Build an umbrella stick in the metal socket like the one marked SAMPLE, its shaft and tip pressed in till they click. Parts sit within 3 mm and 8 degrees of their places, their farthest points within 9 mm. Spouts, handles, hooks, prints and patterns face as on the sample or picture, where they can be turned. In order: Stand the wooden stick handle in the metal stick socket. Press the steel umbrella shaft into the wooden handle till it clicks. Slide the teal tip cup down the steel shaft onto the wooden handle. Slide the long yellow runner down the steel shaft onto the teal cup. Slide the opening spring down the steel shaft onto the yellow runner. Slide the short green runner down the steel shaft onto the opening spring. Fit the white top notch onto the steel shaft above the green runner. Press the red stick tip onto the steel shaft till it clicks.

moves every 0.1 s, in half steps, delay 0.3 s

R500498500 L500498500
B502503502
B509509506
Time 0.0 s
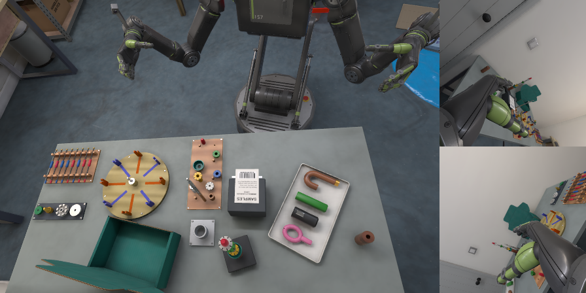C561 R403642412572483432433512426096t515488623i521606624m504606625r487607622l472604602e422712484 L581648381402492482483489598096t515512623i521394624m504394625r487393622l472396602e602719439

B518518511
B526527517
B533535522
B539541526
B542545528
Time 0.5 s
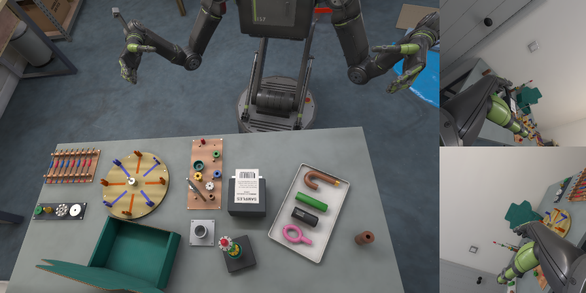C561 R408642404573483434435512425096t515488623i521606624m504606625r487607622l472604602e424712478 L586647377402492480481490598096t515512623i521394624m504394625r487393622l472396602e605719436

B543546529
B543546529
B541544527
B537540525
B531534521
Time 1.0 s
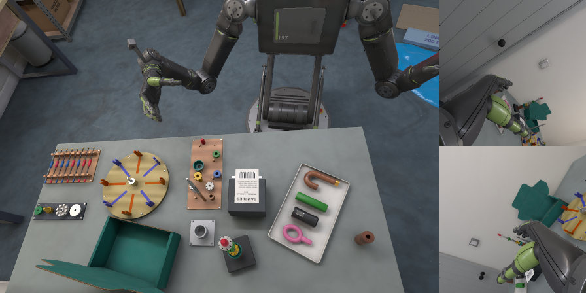C561 R435642364580483442443512419096t515488623i521606624m504606625r487607622l472604602e442712442 L615648355405492470471489595096t515512623i521394624m504394625r487393622l472396602e626719418

B525526517
B517517511
B508508505
hold
hold
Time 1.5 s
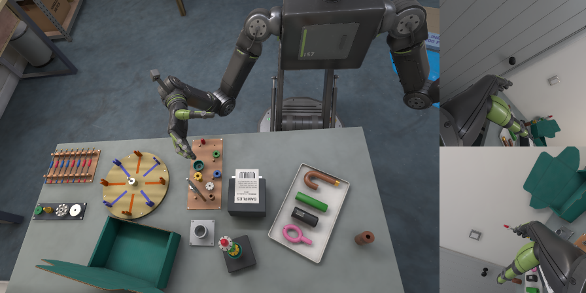C561 R460642334584484449450512414096t515488623i521606624m504606625r487607622l472604602e461712411 L640648341408492462463489592096t515512623i521394624m504394625r487393622l472396602e646719403

hold
hold
hold
hold
hold
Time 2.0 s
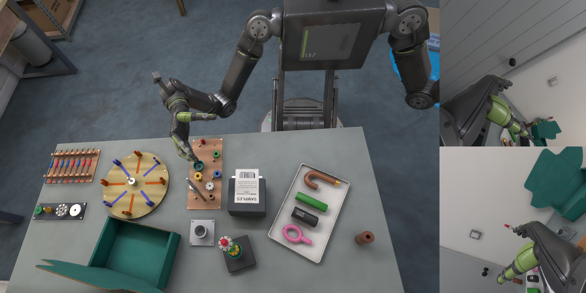C561 R460642334584483449450512414096t515488623i521606624m504606625r487607622l472604602e463712408 L640648341408492462463489592096t515512623i521394624m504394625r487393622l472396602e648719402

hold
Rm500497500
Ri498500500m500480498r500487501l500497502
Ri496500500m501453483r500460494l502476507
Ri495500500m502444459r502439468l506444494
Rm502459454r503448451l507438465
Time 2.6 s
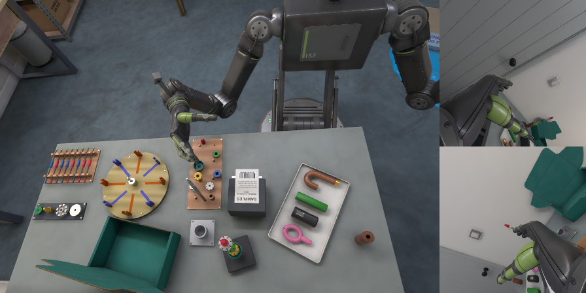C561 R460642333584483449450512414096t515488623i521606624m504605625r487606622l472604602e463712408 L640648340408492462463489592096t515512623i521394624m504394625r487393622l472396602e648719402

Ri498500500m502483466r502474452l505460454
Rr501495473l502489463
Rr500500490l500501487
Rt500502501i499498501m500500499r500500497l500502494
R505500495500498502500t500511501i499489501
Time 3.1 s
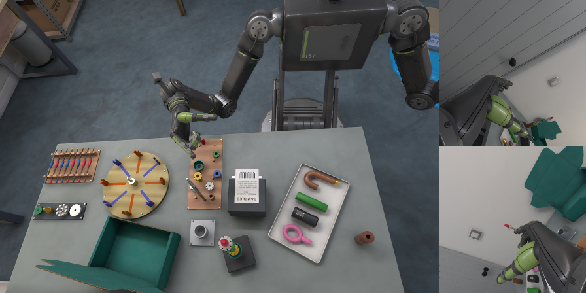C561 R460642333584483449450512414071t515488623i516604624m506544577r490540572l479537569e463712408 L640648340408492462463489592096t515512623i521394624m504394625r487393622l472396602e648719402

R514502489501498504500t500512501i500488501
R531506477504494509500t500513501i500488500
R546510464506492513500i500489500
R560516451507490518500t500504499i500488500
R572522443508488522500t500502498i500494500
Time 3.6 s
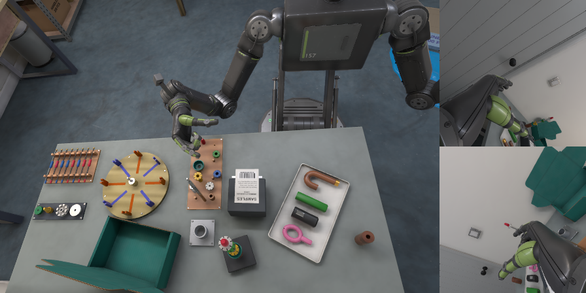C561 R462643331585486450451512414056t515497624i515594625m507543575r490540566l478539559e463712407 L640648340408492462463489592096t515512623i521394624m504394625r487393622l472396602e648719402

R579524440508486524500t500508499i500495500
R579526438508486524500t499500500
R579528438508488522500t500510500i501487499m500500498r500500499l501500499
R581530440506490522500t500504500i500499500m500500499r500501500l501500500
R580532442506490523500t500503500
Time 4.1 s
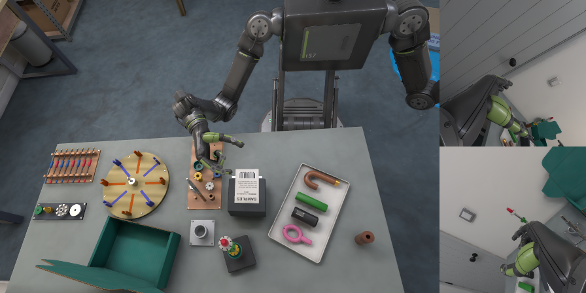C561 R481649317591505460459509409040t515508624i515582625m506543575r490540566l478539559e464709401 L640648340408492462463489592096t515512623i521394624m504394625r487393622l472396602e648719402

R578534444506492523500t500502500m500500501r500500501e532486459
R578536446504492521500e536488462
R580540446504492519500
R579540450504494521500
R580542452504494521500
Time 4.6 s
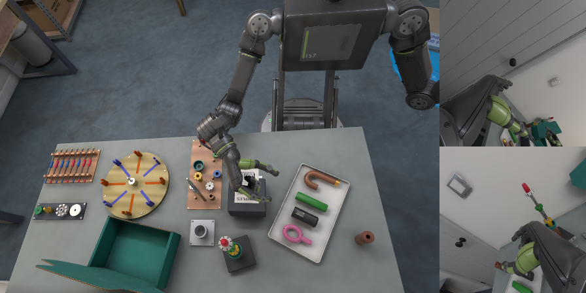C561 R503659301591527470467506406034t515512625i515580625m506543574r490540566l479539559e470704391 L640648340408492462463489592096t515512623i521394624m504394625r487393622l472396602e649719402

R582542455502496521500
R583542459504496523500e526478472
R584542463503496525500e514468472
R584544465503496525500e508460471
R583546469503496525500e506454469
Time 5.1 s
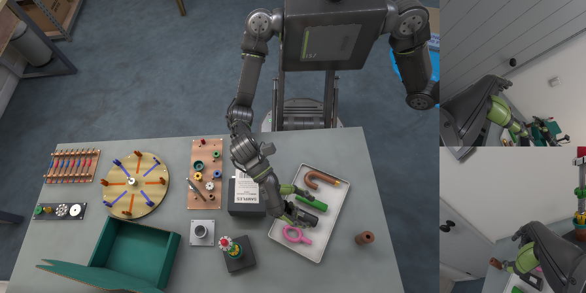C561 R525672288586545476472504404033t515514625i515580625m506543574r490540566l479539559e480700382 L640648340408492462463489592096t515512623i521394624m504394625r487393622l472396602e649719402

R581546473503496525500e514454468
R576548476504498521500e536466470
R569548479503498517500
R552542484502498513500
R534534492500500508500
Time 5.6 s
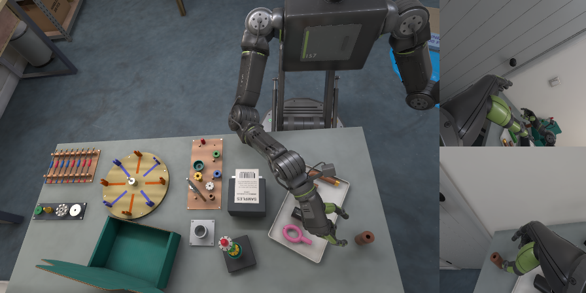C561 R548686279574565482476501403033t515514625i515580625m506543574r490540566l479539559e484689373 L640648340408492462463489592096t515512623i521394624m504394625r487393622l472396602e648719402

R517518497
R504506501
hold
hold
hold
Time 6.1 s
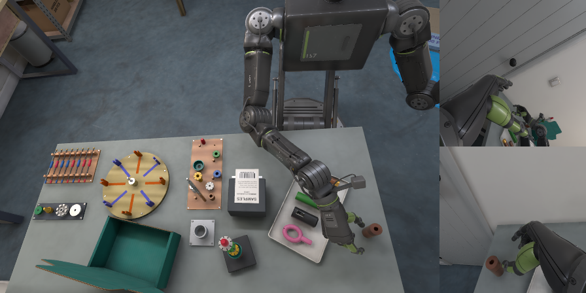C561 R558696276568571483476500403033t515514625i515580625m506543574r490540566l479539559e494687370 L640648340408492462463489592096t515512623i521394624m504394625r487393622l472396602e648719402

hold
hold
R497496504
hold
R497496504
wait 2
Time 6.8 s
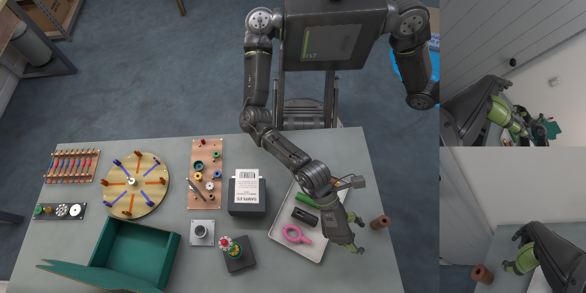C561 R558695276568571483476500403033t515514625i515580625m506543574r490540566l479539559e494687370 L640648340408492462463489592096t515512623i521394624m504394625r487393622l472396602e648719402

R514498513
R530498524
R550500536
R559500542
R550498536
R536498527
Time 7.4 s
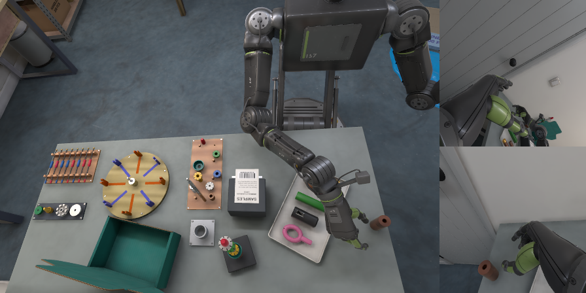C561 R562696279568571483476500403033t515514625i515580625m506543574r490540566l479539559e495689371 L640648340408492462463489592096t515512623i521394624m504394625r487393622l472396602e648719402

R517498516
hold
hold
R506510503500498502500
R513520505t500506500i500495500
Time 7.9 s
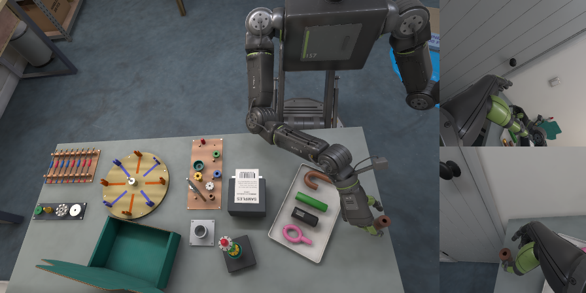C561 R573696286568571483476500403033t515514625i515580625m506543574r490540566l479539559e499692372 L640648340408492462463489592096t515512623i521394624m504394625r487393622l472396602e648719402

R516526503
R514524503i500495500
R510520502t500504500i500495500
R508516502t500504500i500495500
R504508501t500504500i500495500
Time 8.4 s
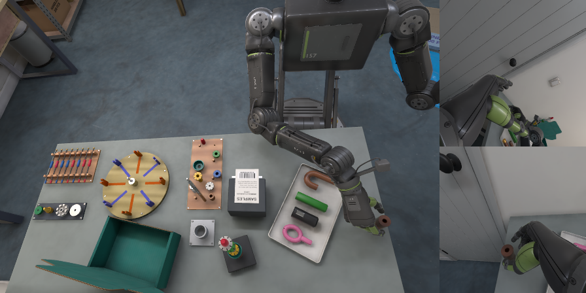C561 R575701286568572484477500403026t515518625i515576625m506543574r490540566l479539559e501693373 L640648340408492462463489592096t515512623i521394624m504394625r487393622l472396602e648719402

Rt500505500i500495500
Rt500505500i500495500
Rt500505500i500495500
Rt500502500i500497500
R500498502t500504499i500495499m500500499r500500499
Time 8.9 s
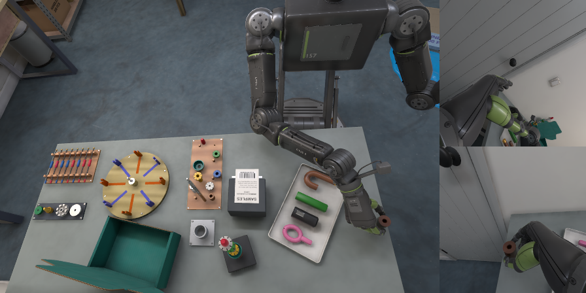C561 R577704286568572484477500403017t515524625i515569625m507543574r490540566l479539559e503695374 L640648340408492462463489592096t515512623i521394624m504394625r487393622l472396602e648719402

Rt500509498i501491498m500500497r500500497l500500497
hold
Rt501510498i501490498m500500497r500500497
Rt501510498m500500497r500500497l501500498
R498494502m500500497l501501498
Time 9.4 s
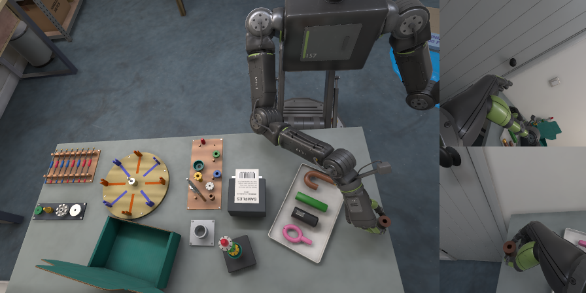C561 R577704286568572484477500403014t515526625i515567626m507543572r490540565l479539558e503695374 L640648340408492462463489592096t515512623i521394624m504394625r487393622l472396602e648719402

R498478502m500500497r500500497l501501498e496484489
R498462502500502500500m500500497r500500497l500500498e487472483
R485458501500506500500e481470484
R471462503500512500500m500500497r500501497l500500498e477480492
R451462503500522500500
R434464504500532500500m500500497l500501498
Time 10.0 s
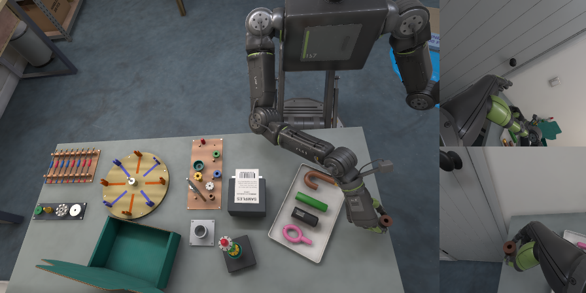C561 R577700286568572483476500403014t515526625i515566626m507544568r490540560l479540554e501692372 L640648340408492462463489592096t515512623i521394624m504394625r487393622l472396602e649719402

R424464502500536500500
R422466501500538500500m500501498r500501499l500501499
R420470501500538500500
R418472501498538500500
R416474502498538498500r499501499e475496503
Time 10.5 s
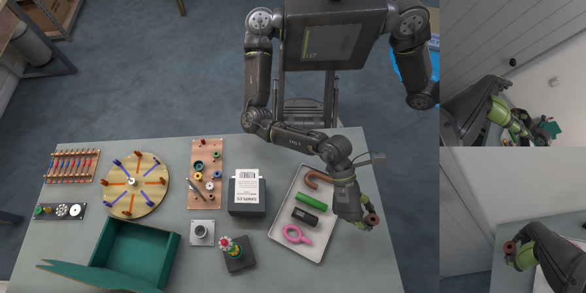C561 R563691286562572468455500411014t515526625i515566626m507544564r490541557l478541552e494690371 L640648340408492462463489592096t515512623i521394624m504394625r487393622l472396602e648719402

R412478503498538498500e473494503
R408480503498538500500e473498505
R404484504498538500500e472500507
R401486505496536497500e469502510
R397490505494536497500e477510514
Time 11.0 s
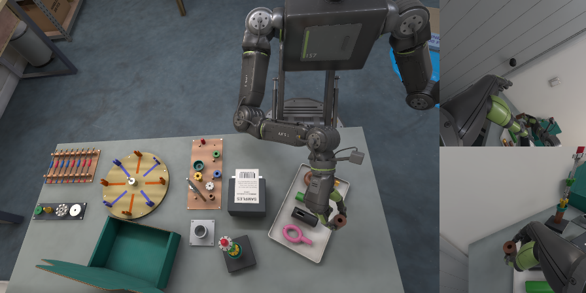C561 R540684285548570448426500432014t515526625i515566626m507545563r490542556l478541551e488689373 L640648340408492462463489592096t515512623i521394624m504394625r487393622l472396602e648719402

R393494504494538499500
R393496504496538499500
R395498504496538499500
R397500505496538499500
R400500503498538500500e477490504
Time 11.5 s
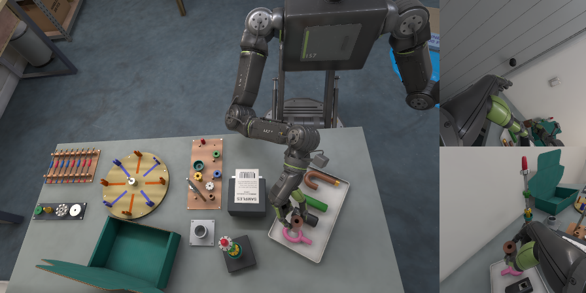C561 R512680285528567431408500462014t515526625i515566626m507545563r490542556l478541551e480691376 L640648340408492462463489592096t515512623i521394624m504394625r487393622l472396602e648719402

R402500504500538500500
R406500502502538500500
R410502501504538501500
R414502500504538501500
R418504501504538501500
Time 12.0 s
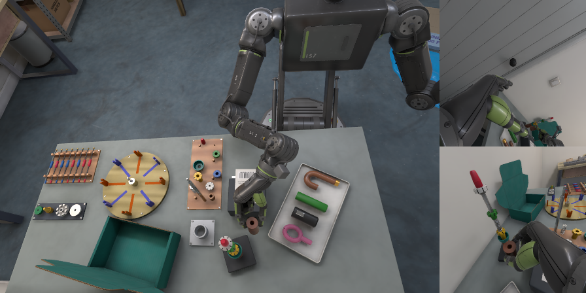C561 R484681285503565424400500496014t515526625i515566626m507545563r490542556l478541551e474690377 L640648340408492462463489592096t515512623i521394624m504394625r487393622l472396602e649719402

R420506501506538499500e501468486
R421508499506536499500
R421516499507536497500
R429524499505534497500
R447528500502524498500
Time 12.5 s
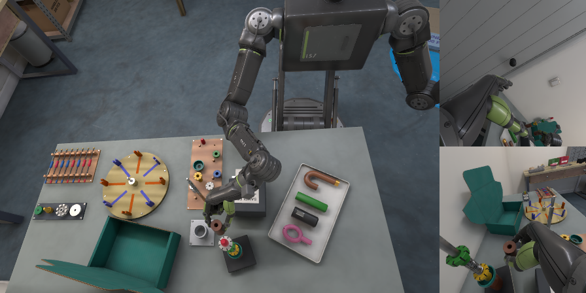C561 R460682284477568431405499531014t515526625i515566626m507545563r490542556l478541551e474684374 L640648340408492462463489592096t515512623i521394624m504394625r487393622l472396602e649719402

R469528502502514500500
R485516501
R496504501500502500500
hold
hold
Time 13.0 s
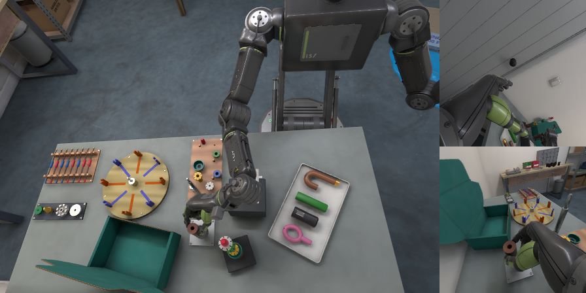C561 R443689284462571441416499554014t515526625i515566626m507545563r490542556l478541551e478678370 L640648340408492462463489592096t515512623i521394624m504394625r487393622l472396602e649719402

R502502509
R506506513498500500500
R504508513
R501506506
R501508504
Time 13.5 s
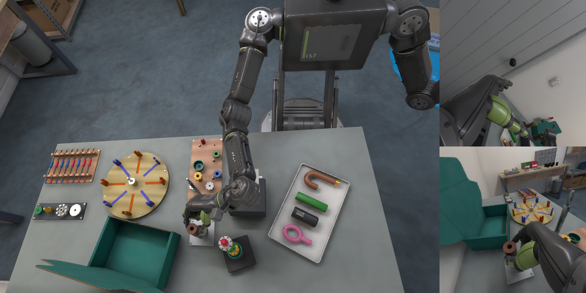C561 R443690284461571442416499555014t515526625i515566626m507545563r490542556l478541551e478678371 L640648340408492462463489592096t515512623i521394624m504394625r487393622l472396602e649719402

R500508502
R500510502
R500512502
R500514502
R500514502
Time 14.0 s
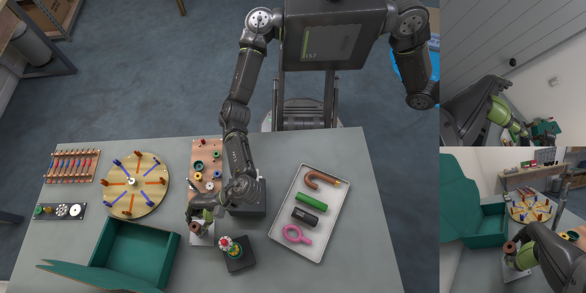C561 R443693285461571441417500555014t515526625i515566626m507545563r490542556l478541551e477681372 L640648340408492462463489592096t515512623i521394624m504394625r487393622l472396602e649719402

R500516502
R500518502
R500518502
R500516502
R500510502
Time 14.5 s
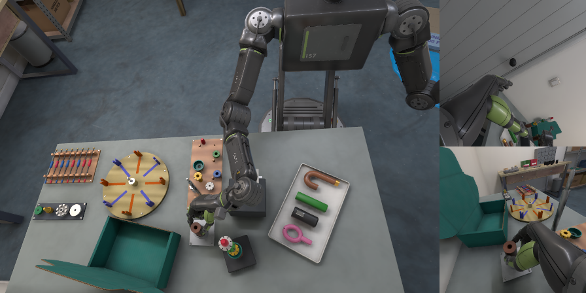C561 R444697285461571441417500555014t515526625i515566626m507545563r490542556l478541551e477683373 L640648340408492462463489592096t515512623i521394624m504394625r487393622l472396602e649719402

hold
hold
hold
Rt501505499i501495499
R500500502t500499500i500499500
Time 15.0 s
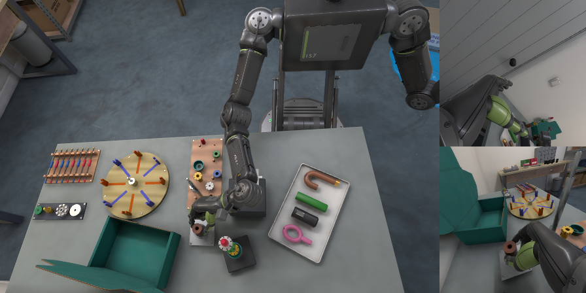C561 R444701285461571441417500555014t515526625i515566626m507545563r490542556l478541551e478685373 L640648340408492462463489592096t515512623i521394624m504394625r487393622l472396602e649719402

Rt500498500i500502500
Rt500496500i500504500
Rt500490500i500511500m500499503r500499502l500499502
Ri500511499m500499506r501497503l500499504
Rt500494499i500507499m499500507r500499506l500499503
Rt500498500i500501500m499500506r500499504l501499505
Ri500499500m500500506r500500503
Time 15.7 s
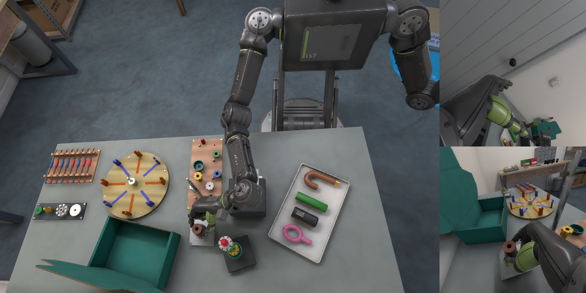C561 R444701285461571441417500555021t515522625i515572626m507544563r490542556l478541552e478685373 L640648340408492462463489592096t515512623i521394624m504394625r487393622l472396602e649719402

Rr500500502l501499504
Rm500500503r500500502
Rr500500502
Rr500500502
Rr500500502
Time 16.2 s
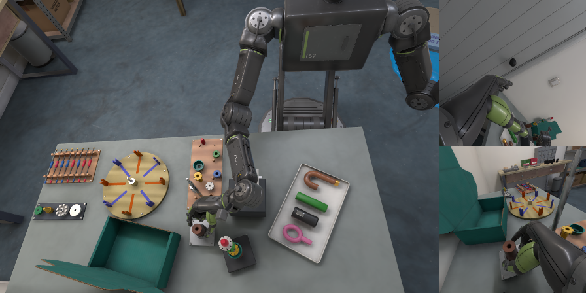C561 R444701285461571441417500555030t514515625i515577625m506544573r490540562l479539558e478685373 L640648340408492462463489592096t515512623i521394624m504394625r487393622l472396602e649719402

R501490506
R506474513
R513460519500498502500t500506500i500495500
R524452521498492502500e480502510
R537456519498484502500i500495500
R548466513496474501500t500505500i500495500
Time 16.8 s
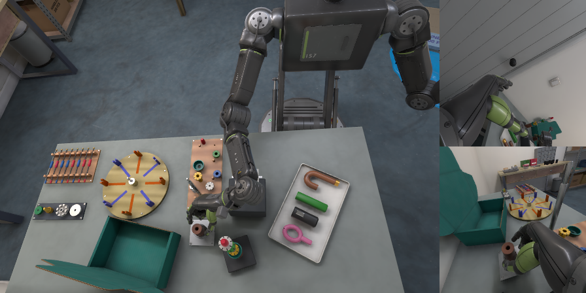C561 R445698287461571441416500555030t515516625i515577625m506544574r490540566l479539559e477685374 L640648340408492462463489592096t515512623i521394624m504394625r487393622l472396602e649719402

R557480509496468501500t501504499
R558484505494464501500t500503500i500498500
R554482504494462501500t500504499i500497499
R541470510496464501500t500501500i500499500
R525452517500464500500t500499500e464496518
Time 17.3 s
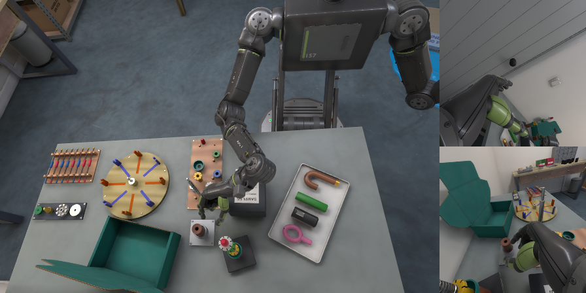C561 R458689290473568432407499536018t515524624i515570625m506544574r490540566l479539559e472689378 L640648340408492462463489592096t515512623i521394624m504394625r487393622l472396602e648719402

R505426527502464498500t500499500e455478514
R487408534507466497500t500499500e453464511
R472402537509472498500e456454506
R462402538510478500500e461448503
R458402539510482500500e465444501
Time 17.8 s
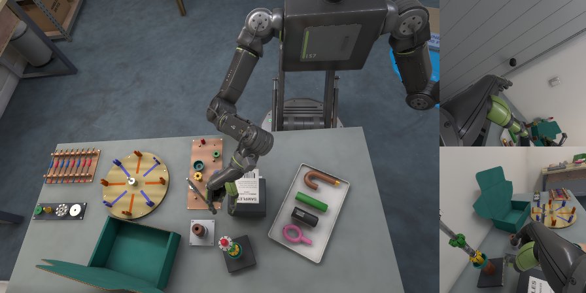C561 R466676295498568426400499503017t515525624i515570625m506544574r490540566l479539559e464690383 L640648340408492462463489592096t515512623i521394624m504394625r487393622l472396602e649719402

R454402538510484500500e467436500
R450406539510486502500
R447410541512486502500
R445412542514484503500
R445426542514482503500
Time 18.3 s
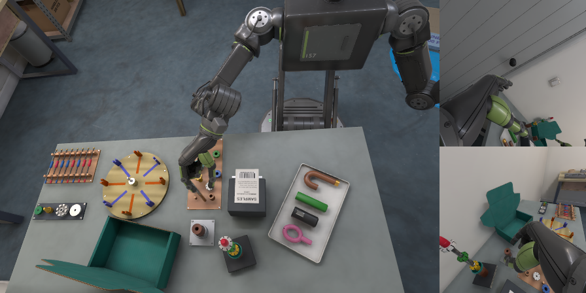C561 R456651305511575434401500484017t515525624i515570625m506544574r490540566l479539559e454675384 L640648340408492462463489592096t515512623i521394624m504394625r487393622l472396602e648719402

R452454540512480502500
R459492533509478504500
R472538521509480504500
R484574509507484503500
R496596501504486501500
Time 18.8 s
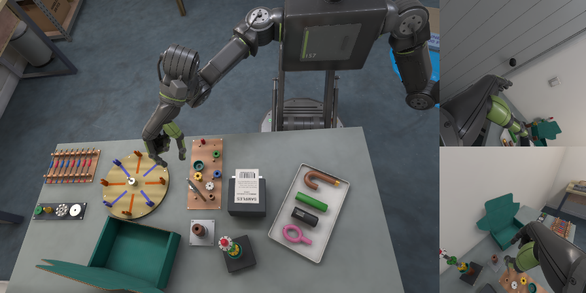C561 R442633316519582446405500468017t515525624i515570625m506544574r490540566l479539559e447660386 L640648340408492462463489592096t515512623i521394624m504394625r487393622l472396602e649719402

R502604498502488500500e485570546
R505604497502488500500e486564550
R505598497502490500500
R507592495502492500500
R507578493502492502500
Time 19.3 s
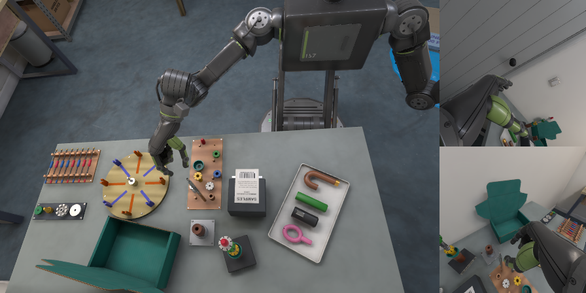C561 R440656317524585454411500454017t515525624i515570625m506544574r490540566l479539559e442673396 L640648340408492462463489592096t515512623i521394624m504394625r487393622l472396602e649719402

R507560493
R505540495
R503518496
hold
hold
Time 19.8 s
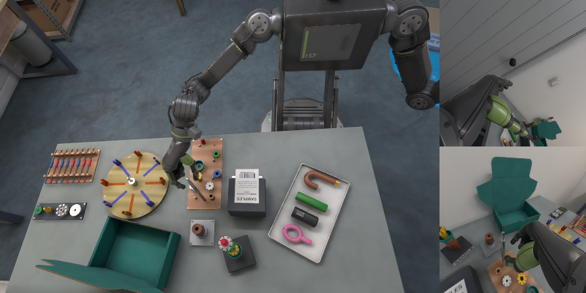C561 R442678315526586457415500448017t515525624i515570625m506544574r490540566l479539559e441686406 L640648340408492462463489592096t515512623i521394624m504394625r487393622l472396602e649719402

hold
hold
hold
R502498500
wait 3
R505514497
R507530493t500505500i500495500
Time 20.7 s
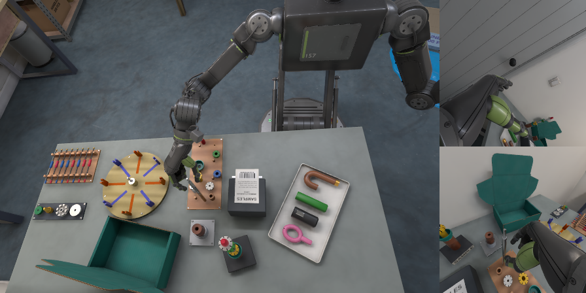C561 R442679315526586457414500448017t515525624i515570625m506544574r490540566l479539559e442688406 L640648340408492462463489592096t515512623i521394624m504394625r487393622l472396602e649719402

R510534492502498498500
R508530491i500495500
R508528491500500500500t500504500i500495500
R505522493t500503500i500495500
R504512499t500503500i500494500
